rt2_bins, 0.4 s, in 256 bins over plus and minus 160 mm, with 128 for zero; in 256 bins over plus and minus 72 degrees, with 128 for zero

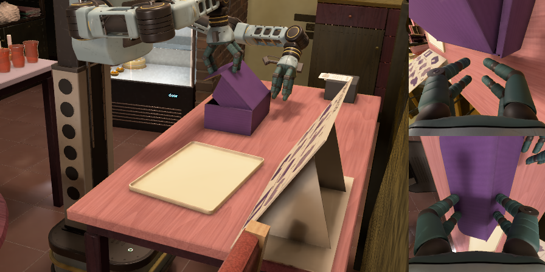R 430 -10 951, 18 -1 -98, 98 1 18, 61, tips 18 -38 131, 19 39 131, -19 39 131, -19 -38 131. L 594 83 865, -4 -71 -70, -1 70 -71, 21, tips 19 18 130, 19 -19 130, -19 -17 130, -19 17 130. Base. Camera 923 -1469 1366, -33 86 -39, 93 37 3

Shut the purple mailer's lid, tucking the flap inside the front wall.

0 139 128 108 128 112 128 123 128 128 129 128 126 129 128 127 128 128 128 128 123 127 122 128 128 128 200 128 128 128 128 128 128 128 128 128 128 128 128 128 128 128
